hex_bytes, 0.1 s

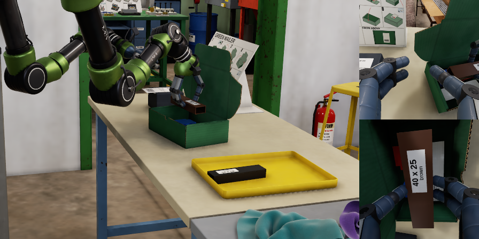R 43 461 1926, 7 100 5, -86 9 -51, 35, tips 0 -26 145, 12 27 147, -12 27 146. L -79 374 2082, 86 47 20, 23 -1 -97, 32, tips 0 25 145, 12 -23 146, -12 -24 147. Base. Camera 1384, 1 26 96, 100 -3 0

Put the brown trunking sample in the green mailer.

8057B28218D68067FED5C800800800800800800800800800800800800800800800BEA800800800800800800800800800800800800
